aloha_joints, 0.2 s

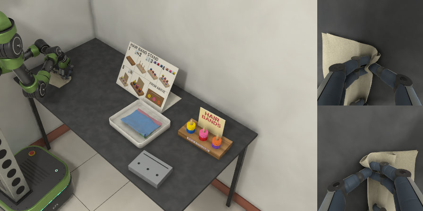R joints -30 12 86 -19 -67 -147, 529 9 797, -8 0 -100, -100 0 8, 0, tips 0 -5 141, 12 7 144, -12 6 144. L joints -13 4 95 -9 -65 -165, 534 130 796, -8 0 -100, 100 2 -8, 0, tips 0 5 141, 12 -8 144, -12 -9 144. Torso joints 635. Base. Camera -557 -1543 2214, 59 42 -69, 58 -81 0
[-0.228, 0.076, 1.661, -0.159, -1.139, -2.876, 0.00, 0.000, 0.005, 0.141, 0.012, -0.008, 0.144, -0.012, -0.009, 0.144, -0.529, 0.204, 1.502, -0.326, -1.175, -2.571, 0.00, 0.000, -0.005, 0.141, 0.012, 0.007, 0.144, -0.012, 0.006, 0.144, 0.635, 0.000, 0.000, 0.000]

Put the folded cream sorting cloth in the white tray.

[-0.224, 0.071, 1.666, -0.152, -1.132, -2.878, 0.00, 0.000, -0.006, 0.136, 0.012, 0.002, 0.140, -0.012, 0.001, 0.140, -0.530, 0.202, 1.500, -0.326, -1.173, -2.572, 0.00, 0.000, 0.004, 0.137, 0.012, -0.001, 0.141, -0.012, -0.003, 0.140, 0.635, 0.000, 0.000, 0.000]
